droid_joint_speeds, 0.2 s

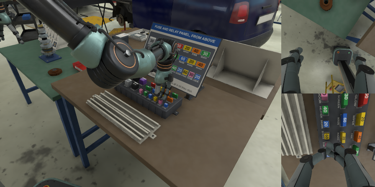R joints 5 42 73 42 -83 15, 426 -532 949, 0 0 -100, 90 -43 0, 0, tips 0 -1 144, 12 3 145, -12 4 145. L joints 23 21 92 21 -114 91, 514 360 1084, 0 0 -100, 0 -100 0, 126, tips 0 75 145, 12 -74 147, -12 -74 147. Torso joints 931. Base. Camera -226 -625 1442, 78 23 -59, 29 -96 1

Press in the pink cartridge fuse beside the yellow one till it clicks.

[0.03, -0.08, -0.12, -0.08, 0.07, -0.06, 1.00, 0.000, -0.030, 0.013, 0.000, 0.021, 0.014, 0.000, 0.022, 0.010, 0.00, 0.00, 0.00, -0.01, 0.00, 0.00, 0.00, 0.000, 0.000, 0.000, 0.000, 0.000, 0.000, 0.000, 0.000, 0.000, 0.000, 0.000, 0.000, 0.00]
